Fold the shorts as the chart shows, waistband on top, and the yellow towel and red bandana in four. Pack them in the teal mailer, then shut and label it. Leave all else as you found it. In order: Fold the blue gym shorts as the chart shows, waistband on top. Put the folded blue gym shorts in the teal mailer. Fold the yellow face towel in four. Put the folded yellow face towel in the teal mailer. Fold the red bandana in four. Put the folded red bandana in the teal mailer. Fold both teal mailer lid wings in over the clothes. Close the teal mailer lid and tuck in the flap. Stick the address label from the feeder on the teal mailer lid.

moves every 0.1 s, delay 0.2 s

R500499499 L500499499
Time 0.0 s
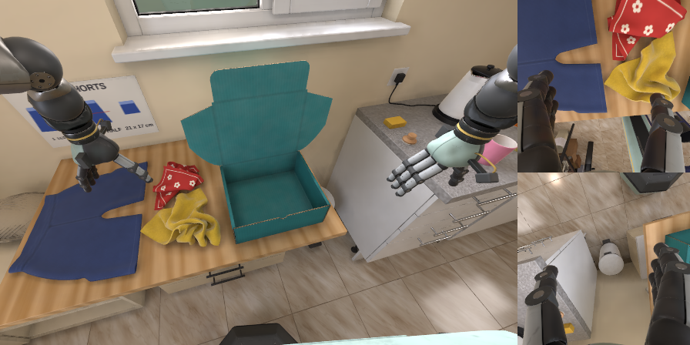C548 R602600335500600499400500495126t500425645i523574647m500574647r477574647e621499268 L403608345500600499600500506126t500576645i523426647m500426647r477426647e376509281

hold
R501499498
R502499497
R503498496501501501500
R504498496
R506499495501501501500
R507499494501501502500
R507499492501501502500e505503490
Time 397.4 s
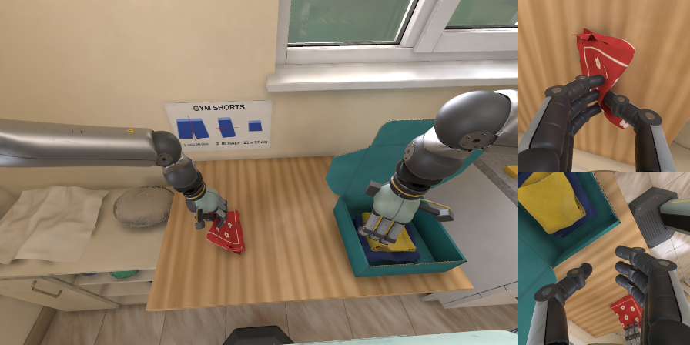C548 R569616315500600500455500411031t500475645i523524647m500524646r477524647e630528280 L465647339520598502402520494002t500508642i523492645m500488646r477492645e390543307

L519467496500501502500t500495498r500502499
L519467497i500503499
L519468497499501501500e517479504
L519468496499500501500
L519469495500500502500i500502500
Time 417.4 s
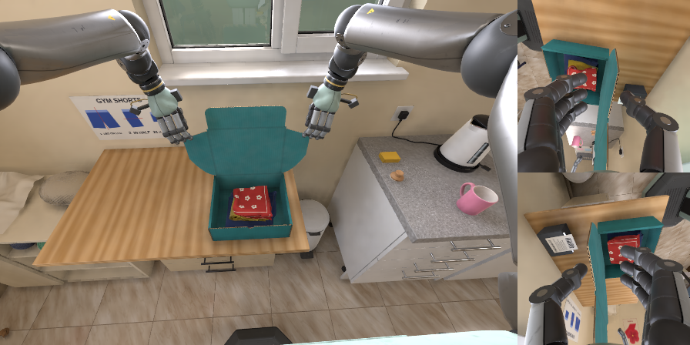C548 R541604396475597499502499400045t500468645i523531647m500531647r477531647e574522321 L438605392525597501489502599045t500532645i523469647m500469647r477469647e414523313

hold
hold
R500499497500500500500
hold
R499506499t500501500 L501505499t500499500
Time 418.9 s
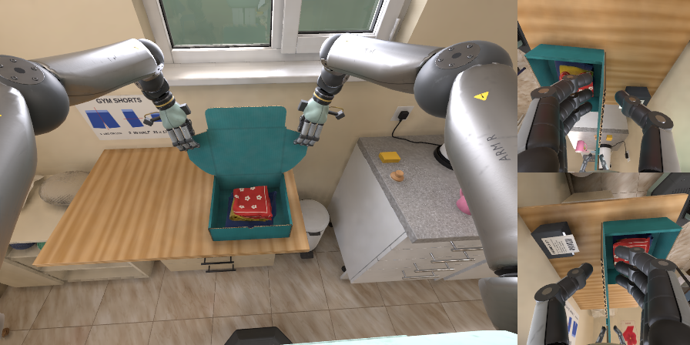C548 R537618400474597499505500400029t500476645i523523647m500523647r477523647e568532324 L440619396526597501495500600029t500524645i523477647m500477647r477478647e419533317

Rt500504499i500498500m500498500r500498500 Lt500496499i500502500m500502500r500502500
Rt500501500 Lt500499500
Rt500502500m500499500 Lt500498500
Rt500505498i500497499m500497499r500497499 Lt500495498i500503499m500503499r500503499
Rt500502500i500497500m500497500r500497500 Lt500498500i500503500m500503500r500503500
Rt500504500i500495500m500496500r500495500 Lt500496500i500505500m500505500r500505500
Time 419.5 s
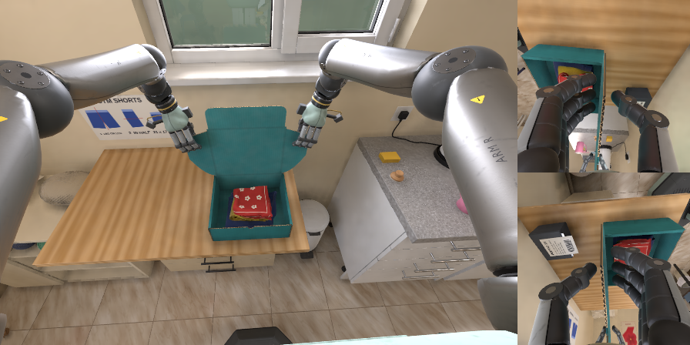C548 R537621400474597499505500400020t500481645i523518647m500519646r477518647e568533325 L441621396526597501495500600020t500519645i523481647m500482647r477482647e419535317

Rm500496500
Rt500503501i500495500m500496500r500495500 Lt500497501i500505500m500505500r500505500
Rt500504500i500495500m500496500r500495500 Lt500496500i500505500m500505500r500505500
Rt500504500i500495500m500496500r500495500 Lt500496500i500505500m500505500r500505500
Rt500505500i500495500m500496500r500495500 Lt500495500i500505500m500505500r500505500
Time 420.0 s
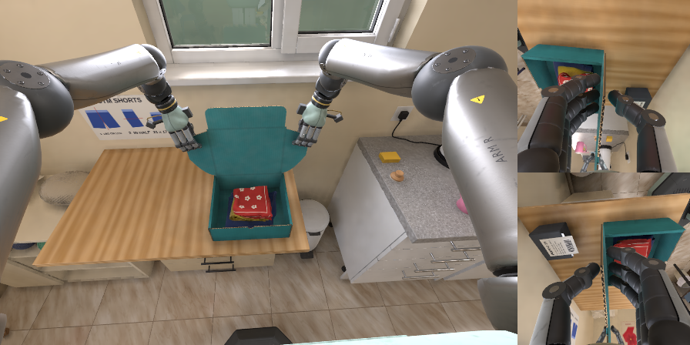C548 R537621400474597499505500400010t500486645i523512647m500513646r477512647e568533325 L441621396526597501495500600009t500515645i523487646m500488647r477488647e419535317

Rt500504500i500495500m500496500r500495500 Lt500496500i500505500m500505500r500505500
Rt500499500i500495500m500496500r500495500 Lt500496500i500505500m500505500r500501500
Rt500499500i500499500m500496500 Lt500499499i500500499m500501499r500501499
Rt500502499i500499499m500501500r500499499 Lt500495497i500501498m500502498r500503498
Rt500507498i500498499m500499500r500498499 Lt500491496i500503498m500504498r500505498
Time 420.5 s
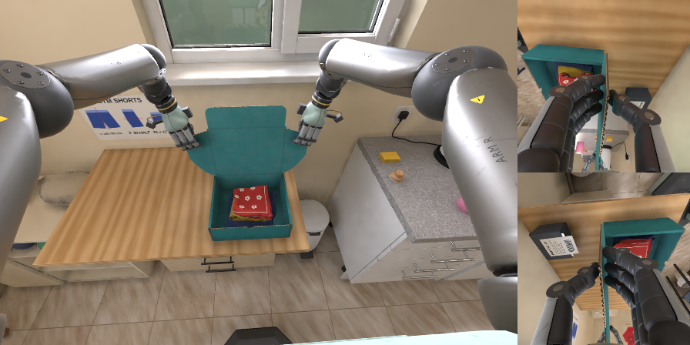C548 R537621400474597499505500400002t500488645i523507647m500508646r477506647e568533325 L441621396526596501495500600000t500511645i523493647m500493647r477492647e419535317

Rt500511496i500495498m500498499r500496498 Lt500490495i500504498m500505498r500506498
Rt500512495i500494498m500496498r500494498
Rr500494497 Lt500491496i500504499
Ri500493497m500496498 Lm500505498
hold
L500499497
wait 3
R500499497 L500499496
R500499496 L501499495
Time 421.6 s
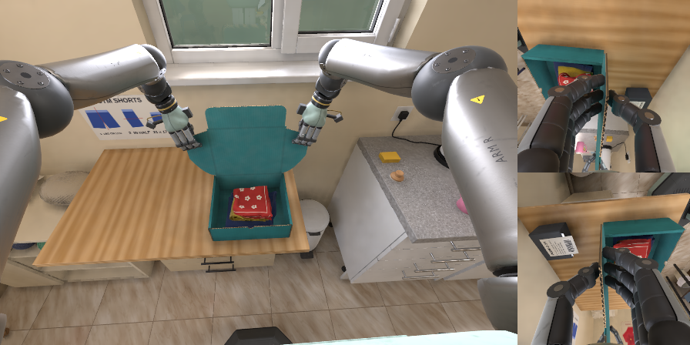C548 R537621400474597499505500400000t500490645i523506647m500507646r477506646e568533325 L441621396526597501495500600000t500510644i523493646m500493646r477493647e419535317

hold
hold
R500499497
hold
R500499496500501501500 L501499497500499500500
R500499495500504501500 L501499495500496500500
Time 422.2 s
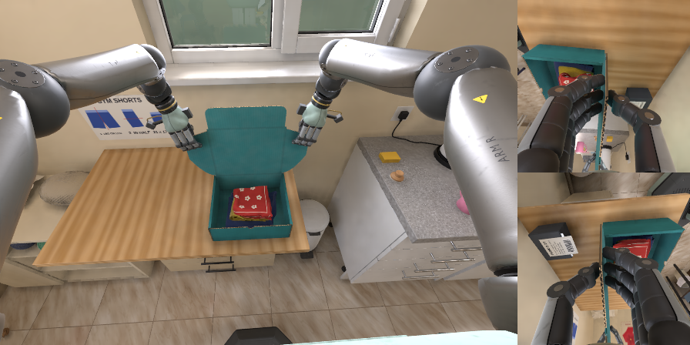C548 R537621400474597499505500400000t500490645i523506647m500507646r477506646e569533324 L441621396526597501495500600000t500510644i523493646m500493646r477493646e418534317

R500499493500507500500 L501499493501492500500
R500499491500511500500 L501499491500489500500
R499499490500514500500 L501499490500487500500
R499499490500515500500 L502499490500485500500
R498499490500516500500 L503499490500484500500
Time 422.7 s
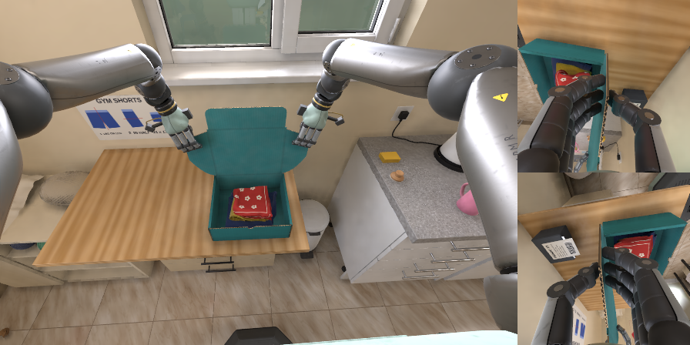C548 R537621398474597502494500400000t500490645i523506646m500507646r477507647e575533323 L441621394526597504484500599000t500510644i523494646m500493646r477493647e413533315

R497499489500517500500i500496499r500492497 L504499489500483500500
R496498488500518501500 L505499489500482500500
R495498489500518501500 L506499489500481499500i500501500r500508497
R494498490500518500500 L507499490500482499500
R493498490500518500500 L507499491500482500500
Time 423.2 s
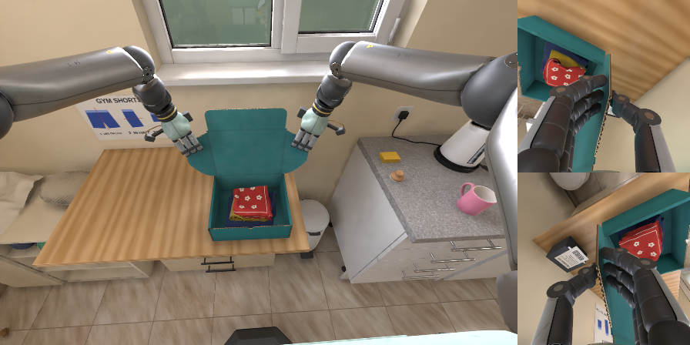C548 R536621393476597510463500407000t500490645i523504646m500507646r477508647e586533320 L442621390523597512455499589000t500510644i523495645m500493646r477491647e401534310

R493499490500518501500 L508499491500481500500
R492499490500518501500 L509499491499481499500
R492499491500519500500 L509499492499482499500
R491499492500518500500 L509499493500482500500
R491499492500518501500 L509499493500482500500
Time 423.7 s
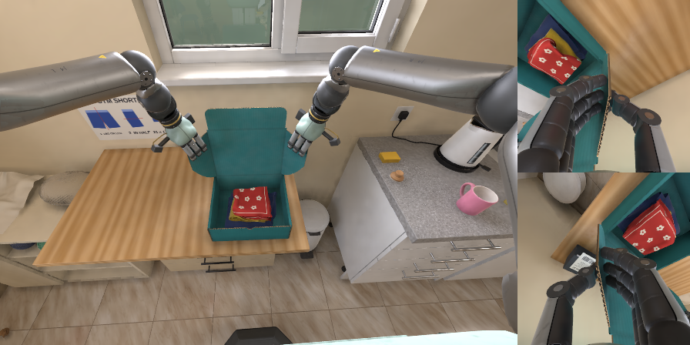C548 R533621389480596518434500425000t500490645i523504647m500506646r477507647e592535318 L445621386518597519426500568000t500510645i523495646m500494646r477492647e395536308

R490499492500518501500 L510499493500482500500
R490499493500518500500 L511499494500482500500
R490499493499518500500e487498505 L511499495500482500500
R489499494500518500500 L511499496500482499500
R489499495500518500500 L511499496500481499500e514498507
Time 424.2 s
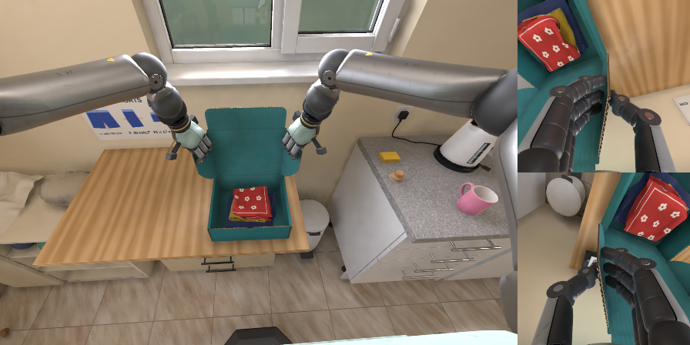C548 R529621386488596523412500452000t500490645i523505647m500506646r477507647e590537319 L450621383510597524408500539000t500510645i523495646m500494646r477493647e396537309

R489499495500518501500 L510500496500481500500e516499508
R489499494501518501500 L511500495501482500500
R490500493502518500500 L511500495502483500500
R490501493502517500500i500496498m500498499e484496504 L510501495502483500500e515495506
R490500494502515501500e484492504 L510501495502484500500e516492505
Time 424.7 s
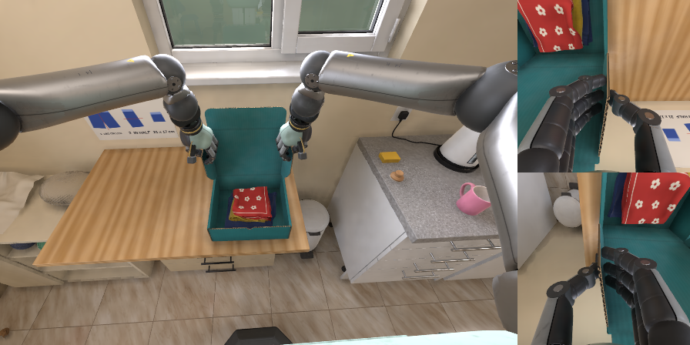C548 R524621384496596527401500485000t500490645i523505647m500506646r477506647e584537321 L455621381502596527400500505000t500510644i523494646m500494646r477493647e401537312

R491500495503515501500e484494503 L509500495502486500500e515495506
R492501495503513501500e484493503 L508501496502487499500e514495505
R494501496502510500500e486494502 L507501497503489499500e512494504
R495501495502509501500e490498502 L505501496503491500500
R495501493503508501500 L505502494503493500500
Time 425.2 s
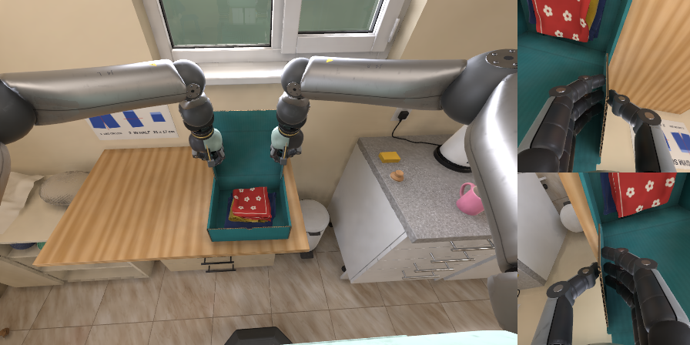C548 R520621382503595531401498514000t500490645i523505647m500506646r477506647e578533323 L459622380494595530403501476000t500510644i523494646m500494646r477494646e408534314

R496501493504506501500 L504501494504495500500
L502500496502497500500
Lr500504498
hold
hold
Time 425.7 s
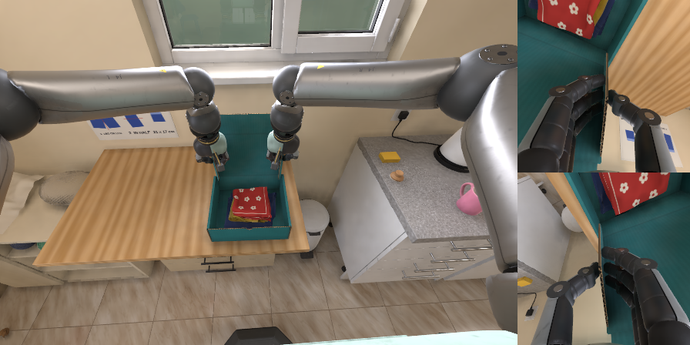C548 R518622380506593535404496526000t500490645i523506647m500507646r477506647e576532323 L461622378490593534407503464000t500510644i523494646m500494646r477494646e410534314

hold
Re499509502
Re500516503
R500500498e500517503 L500500497501500500500
R500502495503500500500e502509501 L500502494503500500500
R501504490506500500500e504500499 L501504490506500500500
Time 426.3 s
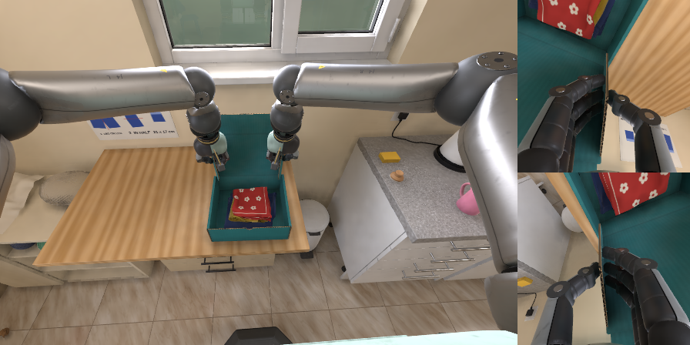C548 R518622380506593535404496526000t500490645i523506647m500507646r477506647e577536324 L461622378490594534407503464000t500510644i523494646m500494646r477494646e410534315

R501506486508498500500e506497498 L500506486508501501500
R502507485509497499500e507494497 L499508484509503501500
R503508484510497499500e506498498 L500509484510503501500
R503510484510497500500e506504499 L500510483510503502500
R502511484511497500500 L499511482511504502500
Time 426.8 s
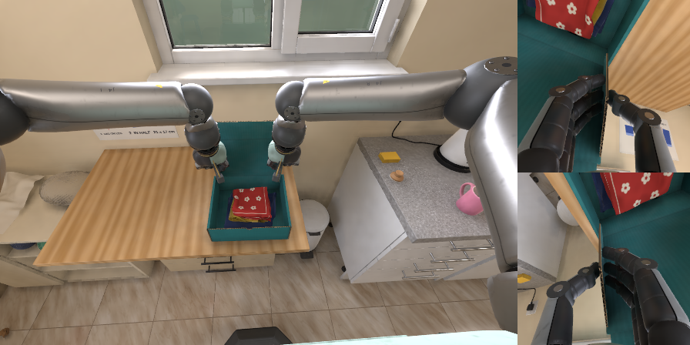C548 R519625376505589546403494523000t500490645i523506647m500507646r477506647e580535323 L461625374491589545406507467000t500510644i523494647m500494646r477493646e405535313

R503512483511497499500 L500512482511504502500
R503513484511496499500 L499513483511503502500
R503513485511496499500 L499513484511503503500
R504514486511497499500 L499514485511503503500
R503515487511497499500 L500515486511504503500
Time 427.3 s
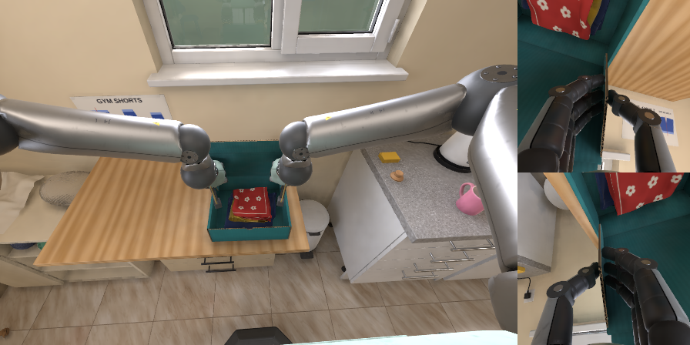C548 R520631367503577563402491515000t500490645i523506647m500507646r477506647e583539323 L461631365491578563404510475000t500510644i523493647m500494646r477494646e402540313

R503515487512497498500 L499515486511504503500i500504498e508515505
R503515488512497498500 L499515487511503503500
R503516489511498498500 L499516488511502503500
R502517489511497499500e493539499 L499516488511503503500e507534501
R500516490510497499500e521561487 L499516489511503504500e498542496
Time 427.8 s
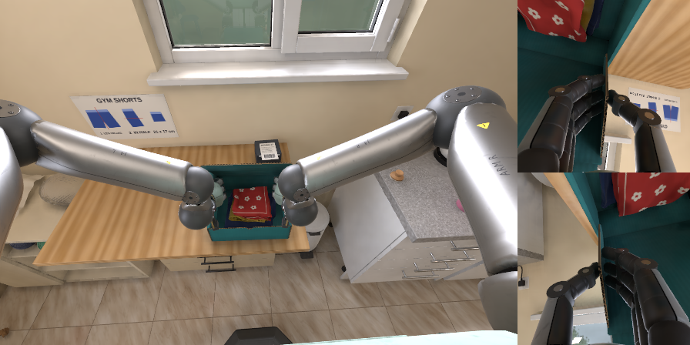C548 R522637361500562578401491507000t500490645i523506647m500507646r477506647e578548325 L460638359493563578402509483000t500510644i523494646m500494646r477494646e405547315

R504515491510499498500e526556483 L499515491510502504500e496540493
R507514492510499497500e508529490 L500513491509502504500e500527495
R503511493509498497500e493509500 L499511492508502503500e506515500
R501507495505498498500r500491496e491501503 L499507495505502502500e509505502
R500503497502499499500e494498503 Le507500503
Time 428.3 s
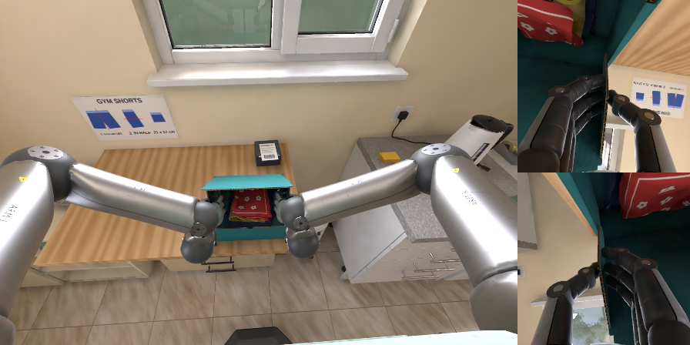C548 R523646357498546589400494501000t500490645i523505647m500507646r477507647e583573320 L459647354494546588401505490000t500510644i523493646m500494646r477494646e405567313

Re496498502 L500499498
hold
R500499498
hold
hold
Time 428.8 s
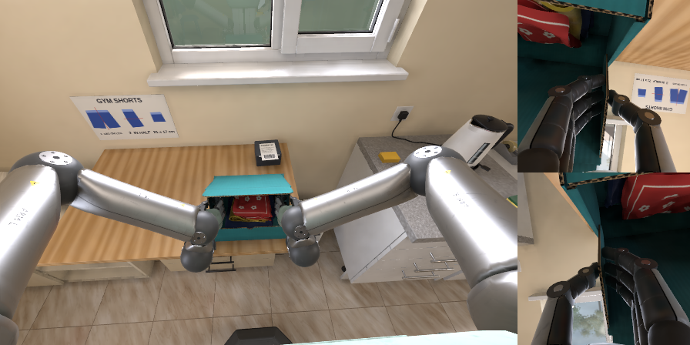C548 R523648356497542591400496498000t500490645i523505647m500507646r477507647e582574320 L459648353494542590400504492000t500510644i523494646m500494646r477493646e406569313

L501499499
R499499499
hold
L501499499
hold
L501499499
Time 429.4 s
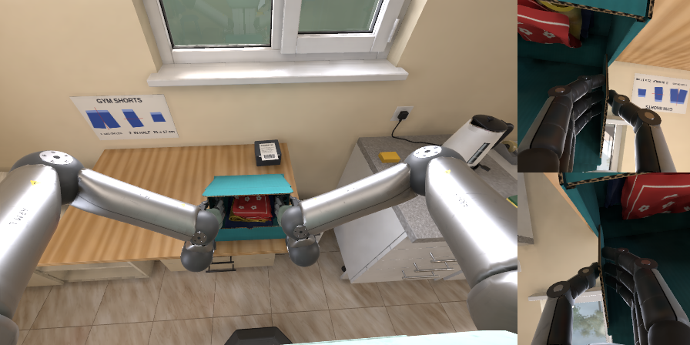C548 R523648356497542591400496498000t500490645i523506647m500507646r477507647e582574320 L459648353494542590400504492000t500510644i523494646m500494646r477493646e406569313

Rt500507497i500497499m500499500r500495498
Rt500502500i500499500r500499500
R500499498t500499500i500501500m500501500r500501500e497494503
hold
Rt500499500i500501500m500501500r500501500
Ri500502500m500502500r500501500
Rt500497499i500504500m500504500r500504500
Rt500496499i500504500
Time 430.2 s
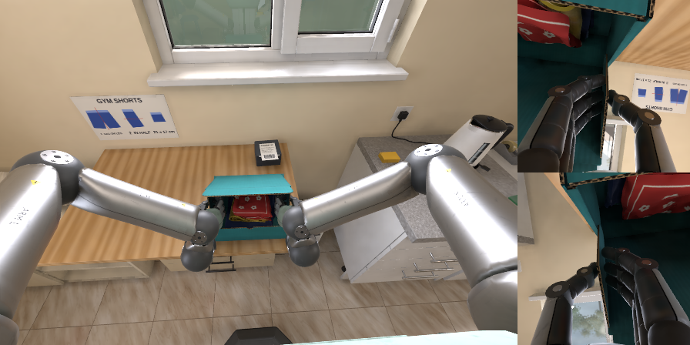C548 R523648356497542591400496498002t500488645i523506647m500508646r477508647e582573320 L459648353494542590400504492000t500510644i523494646m500494646r477493646e407569313

hold
hold
Rt500498500i500504500m500502500r500503500
R500499498t500495501i500508500m500506501r500506500
R500498496t500498501i500505500m500504501r500504500e500495501
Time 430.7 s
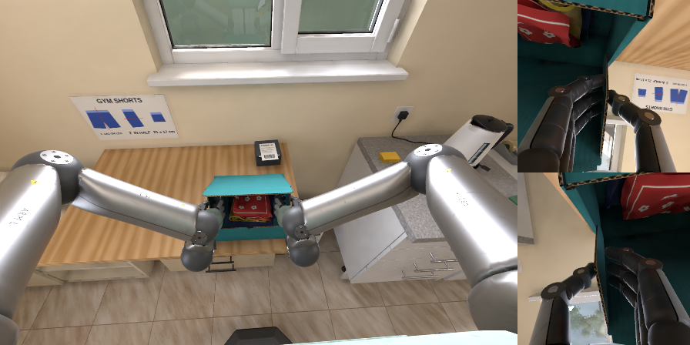C548 R523648356497542591400496498010t500484645i523511647m500511646r477512647e582573320 L459648353494542590400504492000t500510644i523494646m500494646r477493646e407569313

R500497493497500499500t500495501i500506500m500506501r500505500e507494500
R501495489495499499500t500498500i500502500m500503500r500502500e512497497
R502493485494498499500t500496500i500504500m500505500r500504500e519507491
R501492482495498499500t500499500i500501500m500502500r500501500e524515485
R502492481495499498500t500497500i500504500m500504500r500504500e528520479
